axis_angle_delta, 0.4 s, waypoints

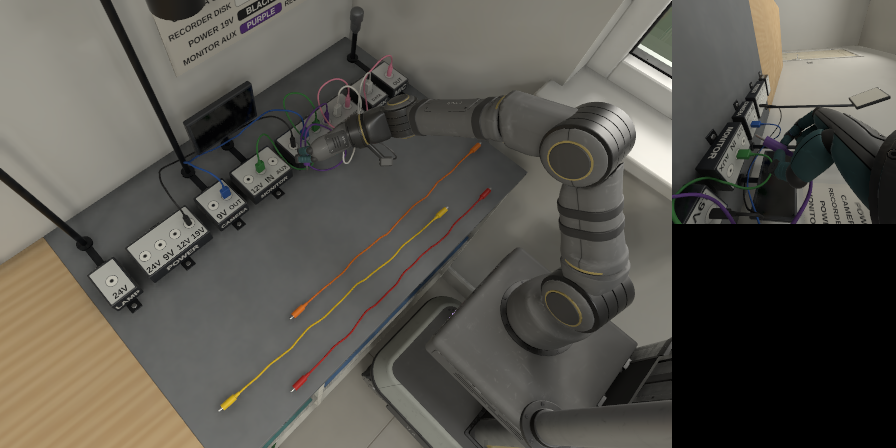R 602 123 943, 67 17 -72, 6 96 28, 1, tips 15 28 90, 15 47 92, 5 38 52. Base. Camera 213 452 1655, 29 -34 -90, -69 -72 5

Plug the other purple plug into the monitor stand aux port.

position: 4.9 0.6 -1.3; rotation: -0.50 -0.66 0.56 21.5; gripper: 0.0; thumb: 0.2 1.9 -1.2; index: 0.4 -1.8 -1.3; middle: 0.0 0.0 0.0
